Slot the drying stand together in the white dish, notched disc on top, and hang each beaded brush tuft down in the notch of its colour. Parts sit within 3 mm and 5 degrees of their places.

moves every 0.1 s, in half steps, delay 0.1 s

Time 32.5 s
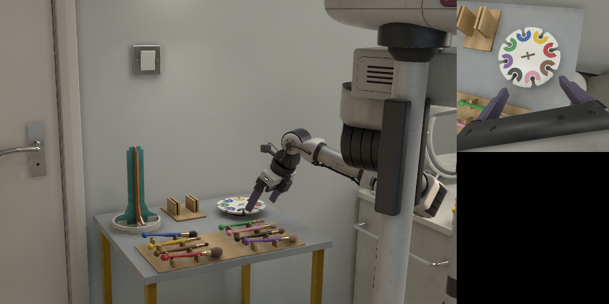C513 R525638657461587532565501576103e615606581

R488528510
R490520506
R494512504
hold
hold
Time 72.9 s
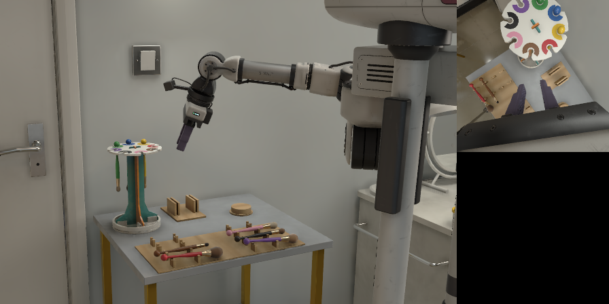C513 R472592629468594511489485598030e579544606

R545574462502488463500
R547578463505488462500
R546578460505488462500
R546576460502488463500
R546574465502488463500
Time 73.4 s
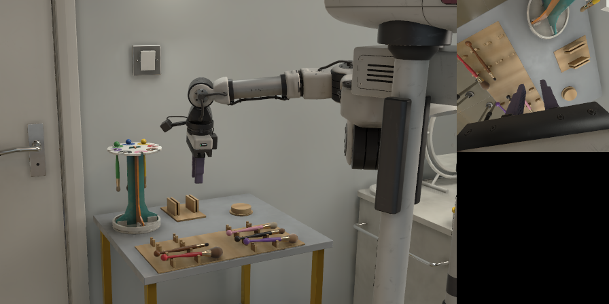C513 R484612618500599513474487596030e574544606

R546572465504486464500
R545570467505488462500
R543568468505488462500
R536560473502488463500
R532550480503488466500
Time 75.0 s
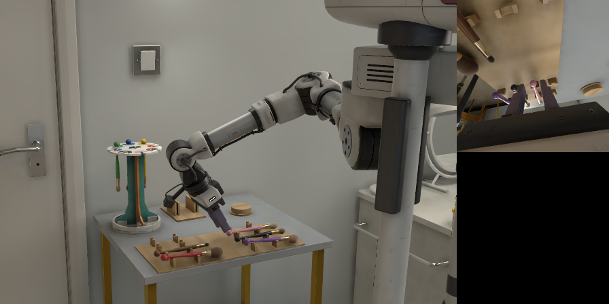C513 R500639609543588522455500590030e556550606

R513524506e512520504
R508514502e508508502
R504506502
hold
hold
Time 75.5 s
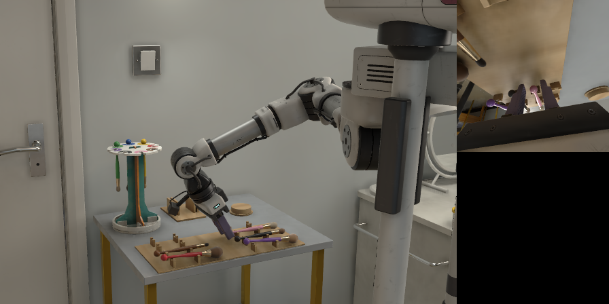C513 R502642610543588522455500590030e558553606

R500500500500500500470
hold
hold
hold
hold
hold
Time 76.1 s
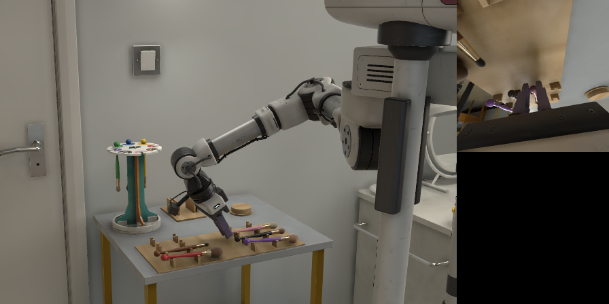C513 R502642610543588522455500590014e558553606

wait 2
R498486499498500504500
R496470500498502508500
R482448505496504518500
R469432509494506526500
R456424512490508533500
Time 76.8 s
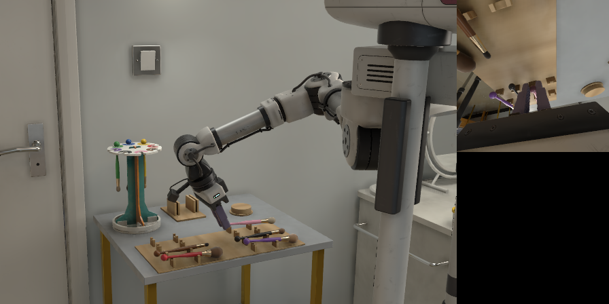C513 R498632611533593518458497591014e563548606

R451424514491508536500
R446424516490508538500
R443426512490508538500
R440426508490508538500
R439428506491508536500
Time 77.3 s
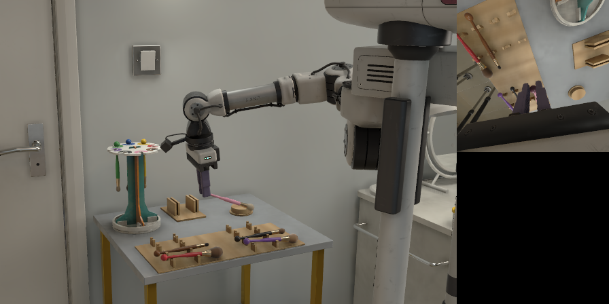C513 R484612614501600508466493594013e573544606

R437428502491508536500
R435432497491508536500
R432434493490508538500
R434438490490508538500
R440442490491508536500
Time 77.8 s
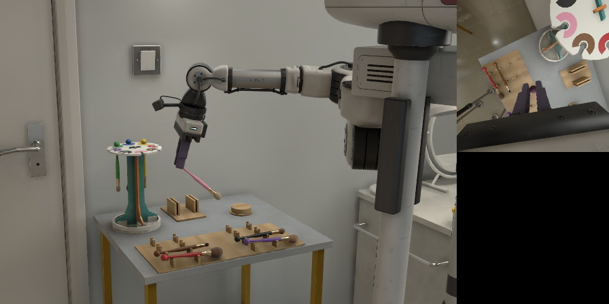C513 R467594613469595501476491597013e575545606

R449448490491508536500
R457456492490508538500
R464466496490508538500e525548503
R468478502490508538500e530554502
R471488506490508538500e527556500
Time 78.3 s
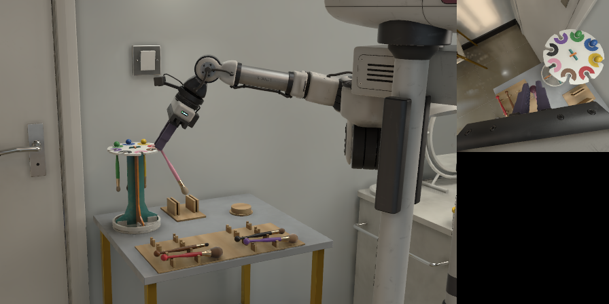C513 R456583612440580497486494599013e579554607

R472500511491508536500
R471508513491506536500
R472518520490508538500
R473524523491508536500
R481520520494506526500
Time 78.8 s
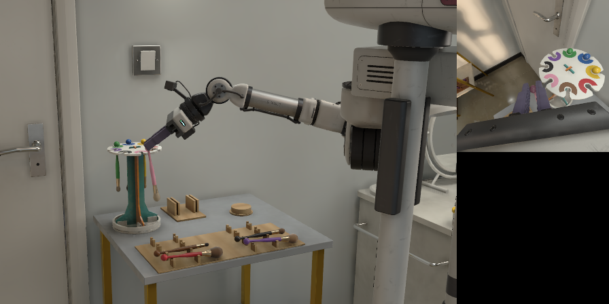C513 R449586616417555496494499600013e585573605

R490510515497504516500
R496504507
R499502502
hold
hold
R498498504
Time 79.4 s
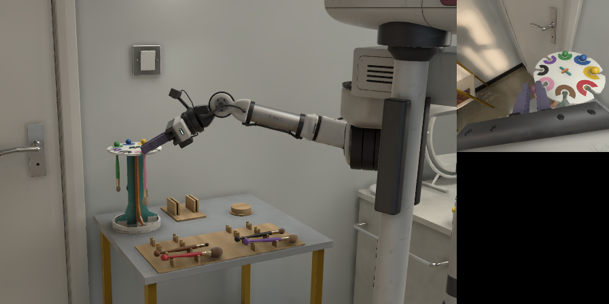C513 R447587618413549497496500600013e585578604

R496498507
R494498513
R491500518
R490500520
R490500520
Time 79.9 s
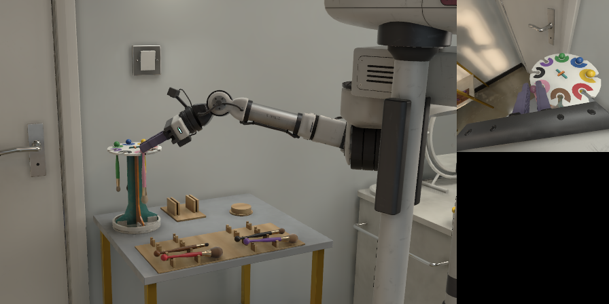C513 R446587622413549496496500600013e583578605

R491502518
R494504513
R496504507
hold
hold
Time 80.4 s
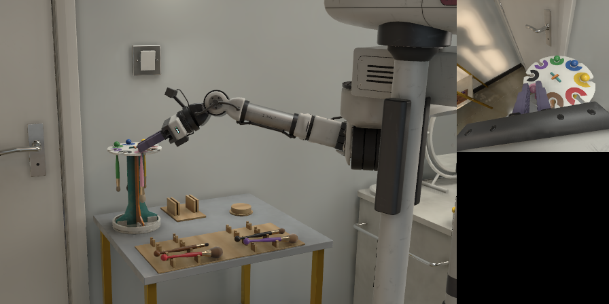C513 R444588625413549497496500600013e581578605

hold
R500500500499500502512
hold
hold
hold
hold
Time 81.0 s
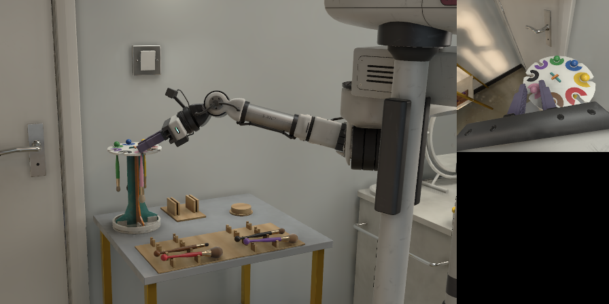C513 R444588625413549496496501600025e581579605

hold
R504494500502498496500
R512484499503498490500
R524472492505496480505
R537462478509494473500
R541464462510492467500
R538478450510490462500
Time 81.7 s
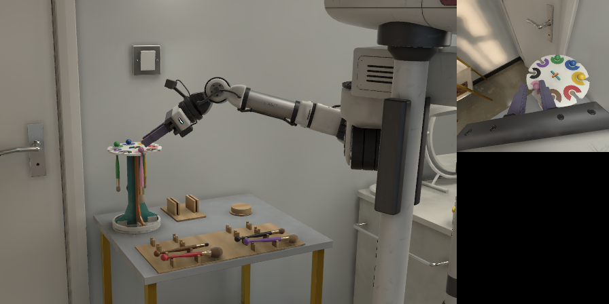C513 R450581622421562496492496600025e582564606

R527498440510490462500
R516516436510492462500
R509532433510492462500
R505544431510492462500
R504556428510490462500
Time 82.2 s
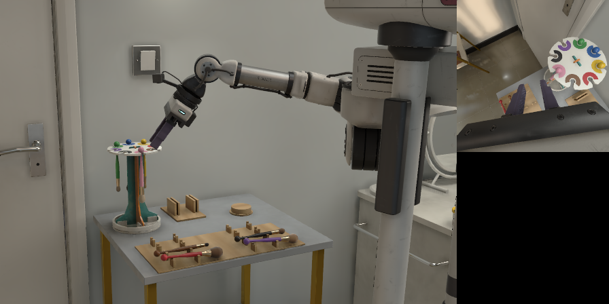C513 R455584605447585497482492598030e574548607

R502562428510490462500
R502568428509492464500
R502570428509492464500
R506572429509492464500
R507574432510492462500
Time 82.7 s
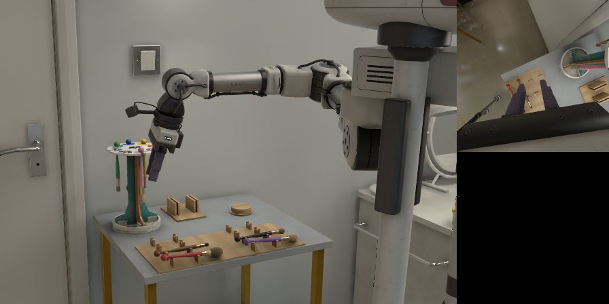C513 R456602586477597502472491595030e555542604

R509576437510490462500
R510574443509490464500
R513572446509492464500
R513570451510492462500
R512566457510492462500
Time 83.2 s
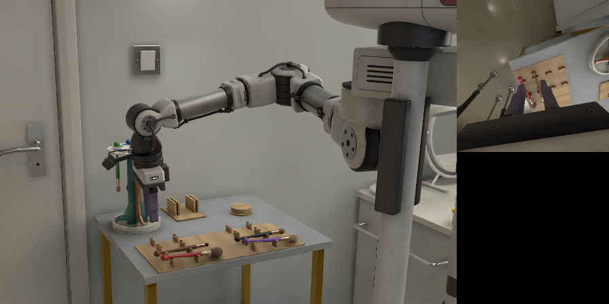C513 R459621570510599510462494592030e532545597

R512558466509492464500
R511544478509492469500
R509528491506494474500
R505514498503496484500
R502506501
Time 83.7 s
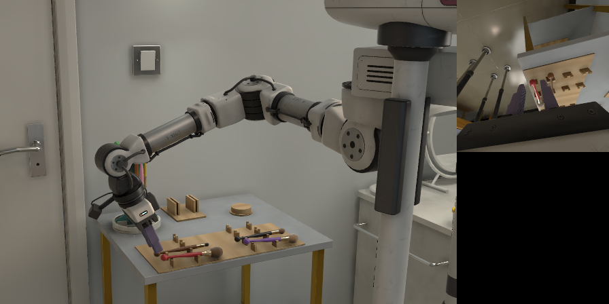C513 R462634564537591519455500589030e517551589

hold
hold
R504506500499500502500
R508514502498500504500
R512526504
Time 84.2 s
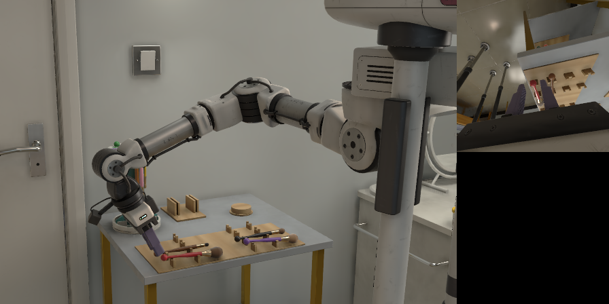C513 R463635564537591519454500589030e518552590

R513532506499500502500
R511526505
R507514504
hold
hold
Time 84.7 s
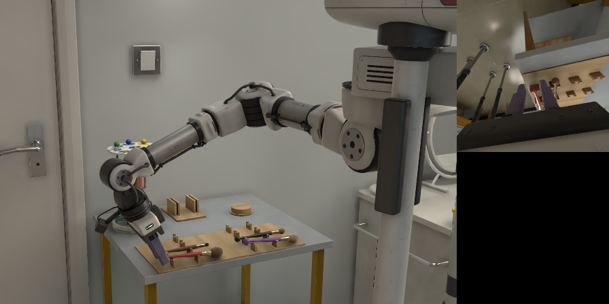C513 R465641565536591518454500589030e519555591

R500500500500500500470
hold
hold
hold
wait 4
R499486502500502504500
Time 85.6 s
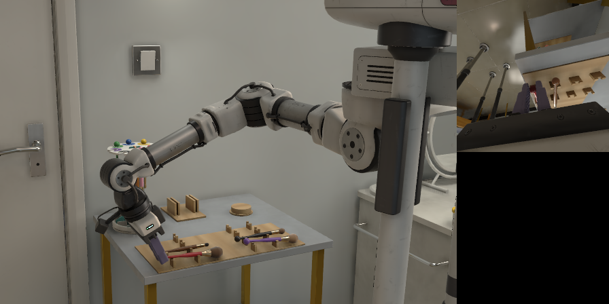C513 R465641565536591518454500589014e519554591

R499468502498504508500
R500442509497506514500
R501422521497508523500
R503414535497512530500
R506414547495514533500e598458537
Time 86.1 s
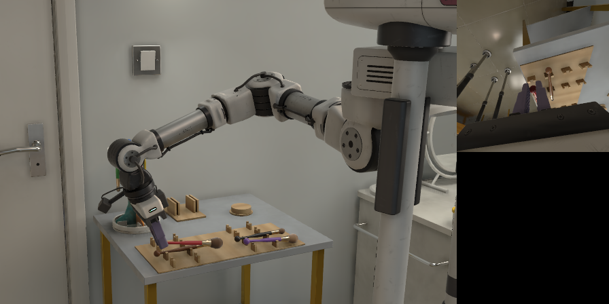C513 R465627568524596515459495591014e531544597

R508420560496514536500
R509426567496514536500
R509432572496514536500
R508434575496514536500
R508440580496514536500
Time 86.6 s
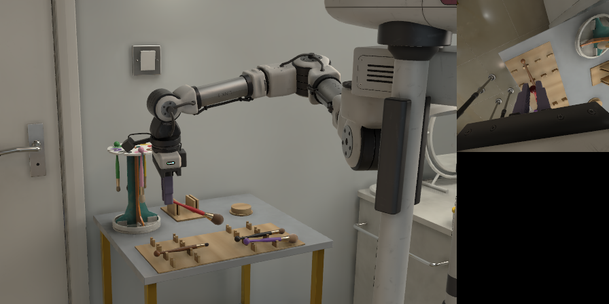C513 R467607585493599510474488596013e560538604

R506444583496514536500
R503448589496514536500
R501452592496512536500
R500458596496512536500
R496462598496514536500
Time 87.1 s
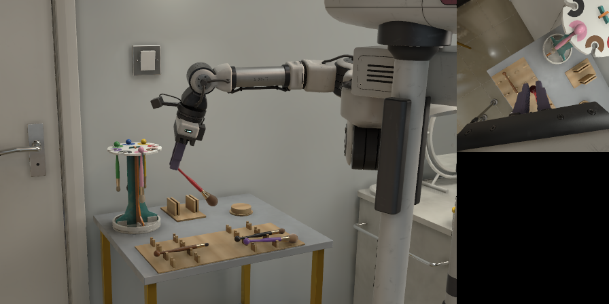C513 R468593608463592509490487599013e581543605

R492466597495514538500
R491468596497514538500
R488476592498514537500
R483482588498514537500
R476492575496514536500
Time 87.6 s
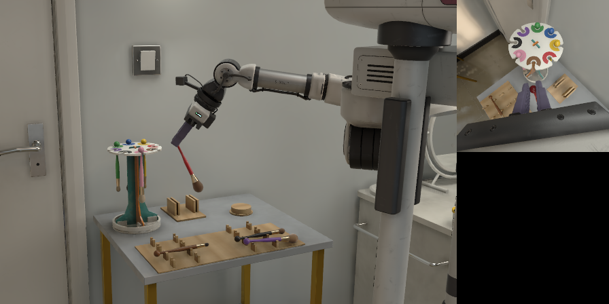C513 R466584633436576512507490599013e590556605

R472502562496514536500
R467512544496514536500
R465518530497512534500
R472516515498510526500
R483510503498506517500
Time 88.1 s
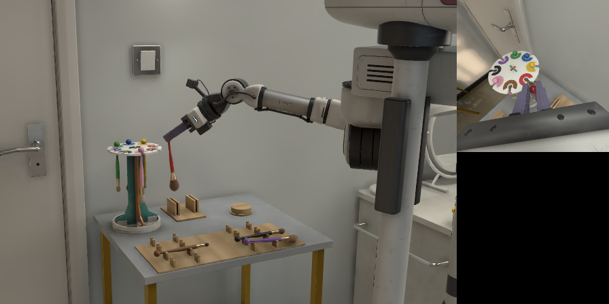C513 R458586647417553518520499598013e590571605

R492502498
hold
R500500500500500500500
hold
hold
R497500496
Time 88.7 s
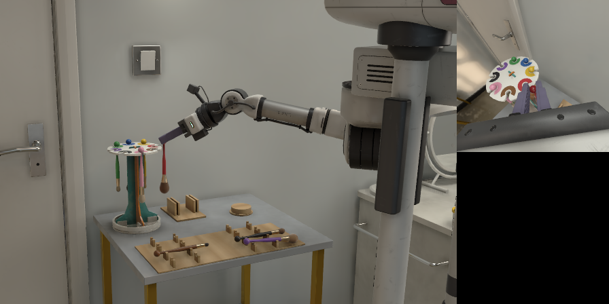C513 R456587647415549519522500598013e590573604

R494502495
R486502493
R482502491
R480502490
R481502488502500501500
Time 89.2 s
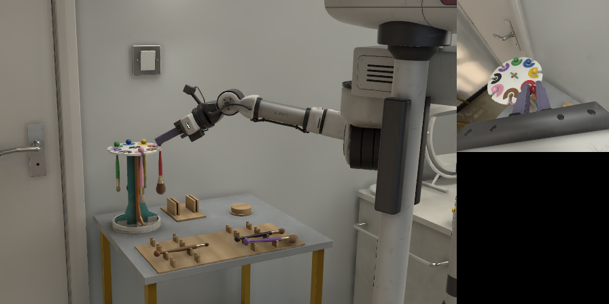C513 R453587645415549519522500598013e587573605

R482502491
R487502494
R493502496
hold
R498502499
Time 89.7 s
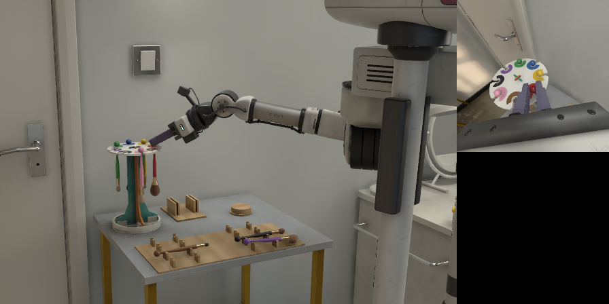C513 R450588643415548519522500598013e586573605

hold
hold
hold
R500500500500500500512
hold
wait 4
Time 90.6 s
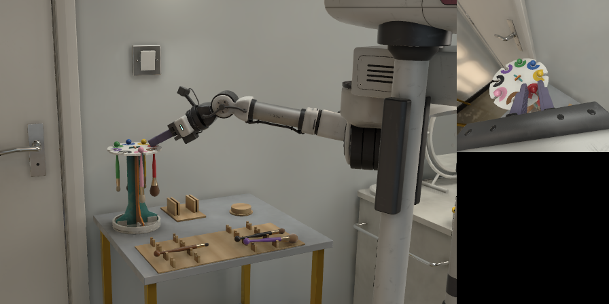C513 R450588643414548519522500598025e585573605

R505494498500498496500
R513484497501496489500
R520470486503494481505
R530458466503492472500
R535458448503490466500
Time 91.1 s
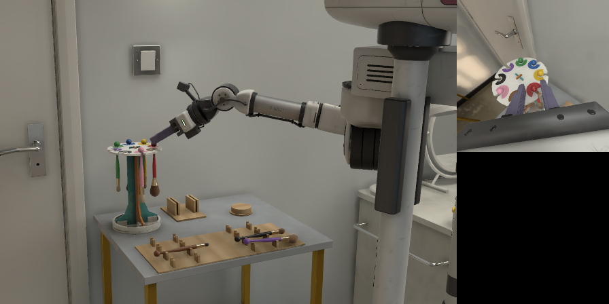C513 R453584641419556517519497598030e586564606

R535468439504488464500
R526484437505486462500
R518502437503486462500
R509518436503488462500
R503530435502488463500
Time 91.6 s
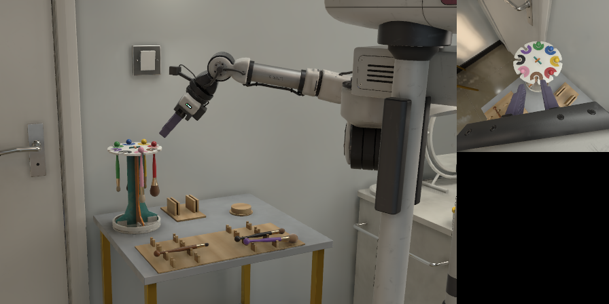C513 R460579625440579512505489599030e582546606

R496538431504488464500
R493548428504488464500
R489554423504488464500
R487558422503488462500
R485562421503488462500
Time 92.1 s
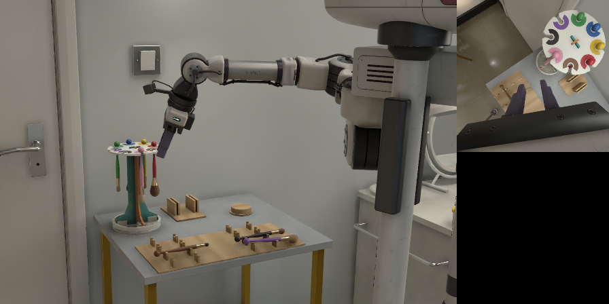C513 R459591606468594510490486598030e565538605

R486566424504488464500
R488570429504488464500
R492574436504488464500
R493576441504488464500
R495578446504488464500
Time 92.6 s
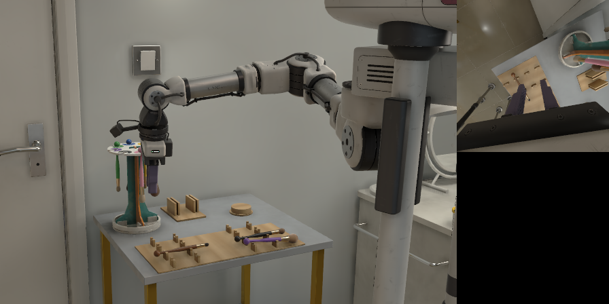C513 R456610587499599512474488596030e540540600

R496578454504488464500
R497578456504486464500
R500572464504486464500
R502564470504488464500
R504548482504490469500
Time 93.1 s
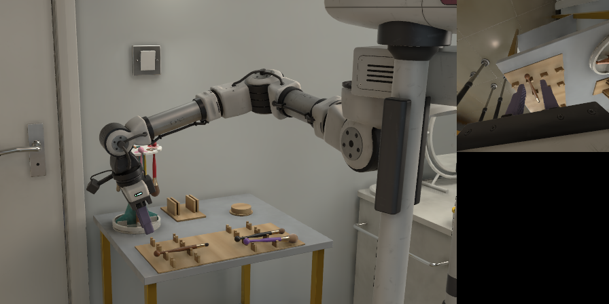C513 R455630576530594518460495592030e518551590

R504532491503492475500
R504516500501496485500
R502504501501498494500
hold
hold
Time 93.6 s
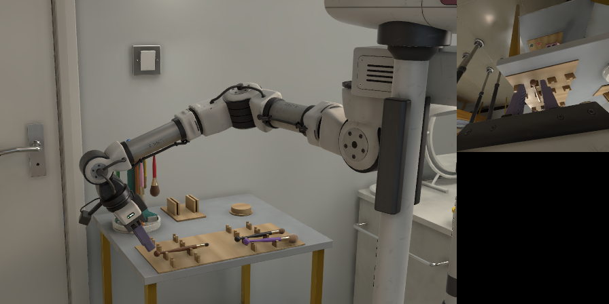C513 R456636574544587521455500590030e512554586

R500500500
R502504501
R505512503499500502500
R511520505
R514528507499500502500
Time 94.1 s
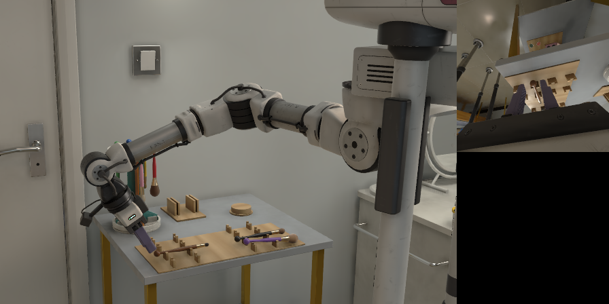C513 R457638574543588521455500590030e513555587

R514528507
R511522505
R505512503
R502504501
hold
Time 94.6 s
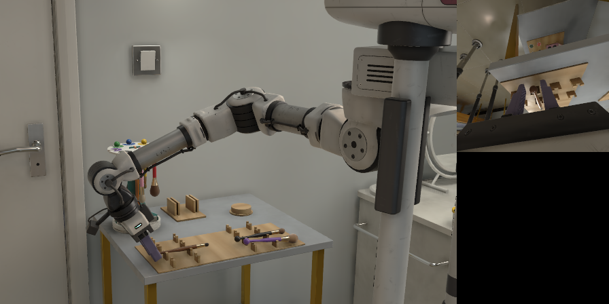C513 R459643575543588521456500590030e514557588

R500500500500500500470
hold
hold
hold
hold
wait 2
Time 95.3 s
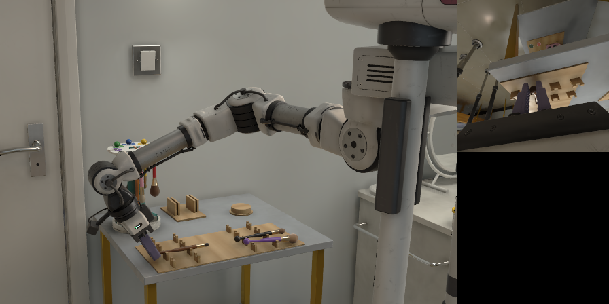C513 R459643575543588521456500590014e514557588

hold
R500486500499502502500
R499470502498502508500
R500450509498506517500
R502434519497510525500
R502428528496512531500
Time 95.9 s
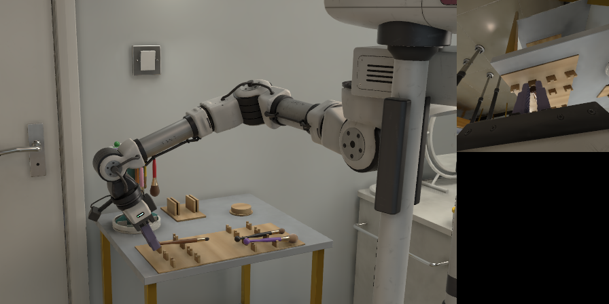C513 R459633577533593518459496591014e521550593

R503432535495512533500e584466542
R503436539496512536500e591470538
R504440542496512536500
R506444547495512533500
R507448553495512533500
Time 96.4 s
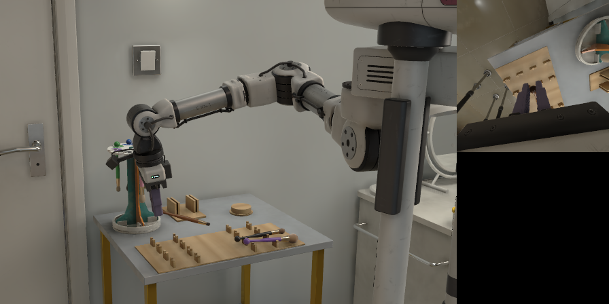C513 R460616588504599512472489595013e544542602

R508452555496512536500
R508452555496512536500
R511454555495514533500
R512454553495514533500
R511456550496512536500
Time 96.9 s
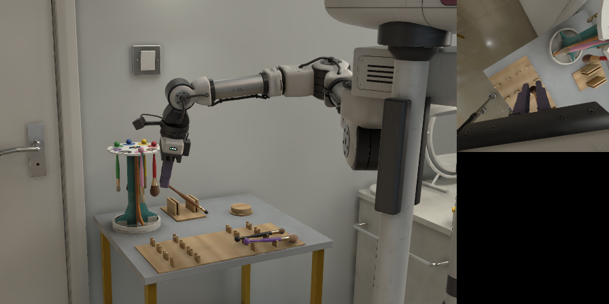C513 R463603602474596509488487598013e568542605

R509456549496512536500
R508456546497512534500
R507458544497512534500
R504462542496512536500
R502466541496512536500
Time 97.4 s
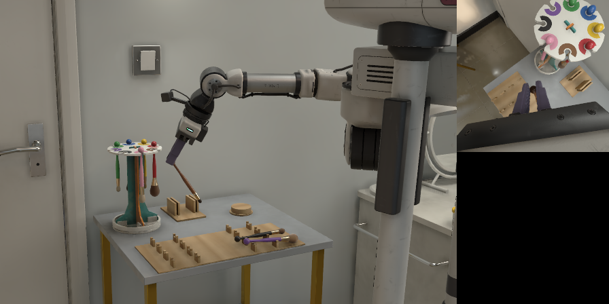C513 R465592615446584511503489599013e587548605

R497470543496512536500
R491476540496512536500
R485484539496512536500
R481490539497512534500
R475498537497512534500
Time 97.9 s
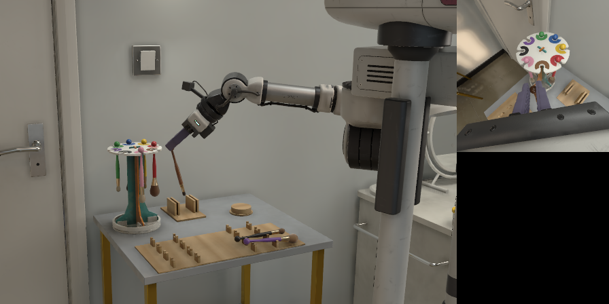C513 R462586625424563515516496599013e596561604

R472504533497512534500
R478506522498508526500
R486504511499506515500
R492502503
hold
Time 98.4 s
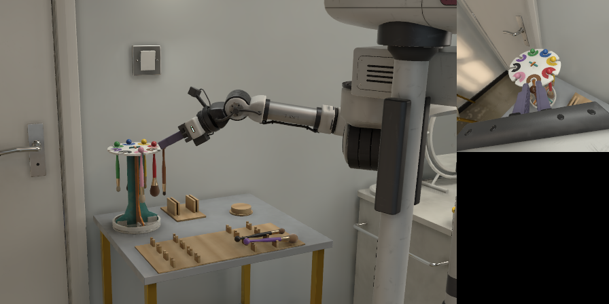C513 R458587631414548519523502597013e596571603

R500500500500500500500
hold
hold
hold
R496500500499500502500
R492500503497500505500
